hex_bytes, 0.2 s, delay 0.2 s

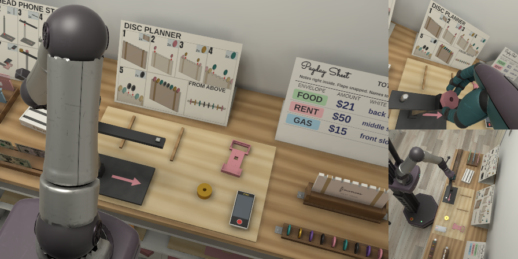R -271 1025 787, -1 100 1, 61 0 80, 27, tips 15 24 124, 24 66 125, 6 66 125, -10 43 56, -22 42 51. Base. Camera 1359, 2 81 58, 100 -3 0

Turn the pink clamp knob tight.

8007F9801804805D4ADDF800800800800800800800800800800800800800800800800800800
